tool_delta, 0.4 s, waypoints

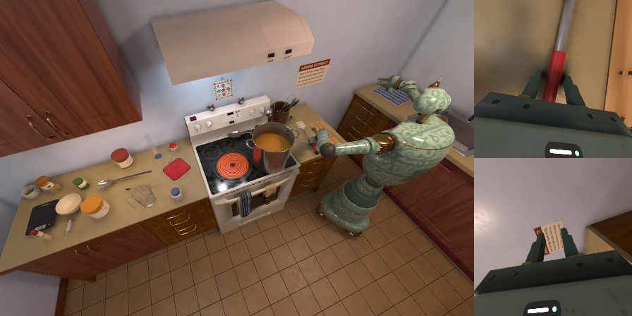R 1147 874 1461, -51 26 82, 14 97 -22, 32. L 603 1219 1096, -6 92 38, 99 0 17, 44. Base. Camera 1234, -3 79 62, 100 3 0

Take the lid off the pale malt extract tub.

R500500500 L511511432500501500500 B500500500
